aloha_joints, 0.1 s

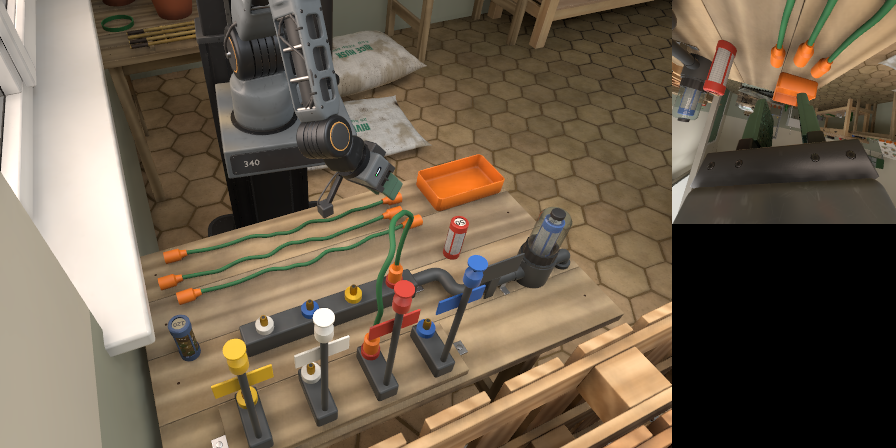R joints -12 21 128 64 46 15, 394 193 114, -5 65 -76, -83 -44 -33, 32. Torso joints 464. Base. Camera 1049 -69 752, -66 17 -73, 23 97 1
[-0.203, 0.369, 2.234, 1.115, 0.806, 0.257, 0.34, 0.464, 0.000, 0.000, 0.000]

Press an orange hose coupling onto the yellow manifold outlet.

[-0.286, 0.380, 2.331, 1.289, 0.781, 0.418, 0.34, 0.464, 0.000, 0.000, 0.000]
